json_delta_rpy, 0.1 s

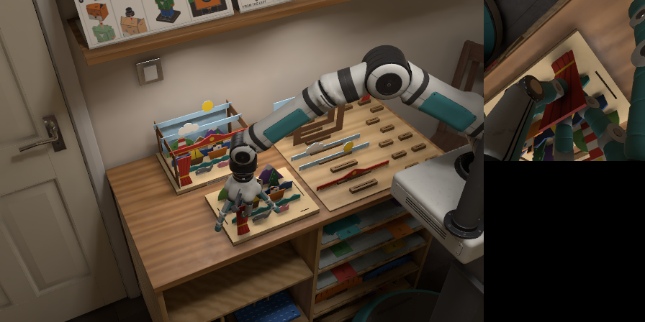R 378 564 118, 3 3 -100, 100 -4 3, 1, tips 0 -8 146, 89 -29 145, 6 6 148, -6 7 147, -97 -32 142. Base. Camera -556 977 1213, 69 -31 -66, -44 -90 -3

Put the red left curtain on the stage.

{"arm": {"position": {"x": 0.3, "y": -0.2, "z": -1.3}, "grip": 0.00}}
